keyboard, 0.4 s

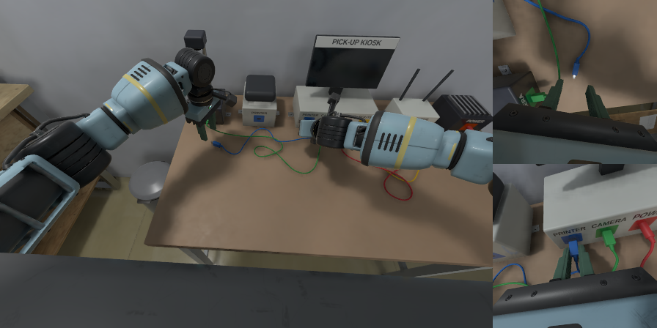R 218 474 488, 4 65 76, 100 -1 -5, 15. L -122 452 444, -1 100 -1, -43 -1 -90, 44. Base. Head 3 55. Camera 516, 0 82 57, 100 0 0

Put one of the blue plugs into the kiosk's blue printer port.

R> d1 f1 w11 x15
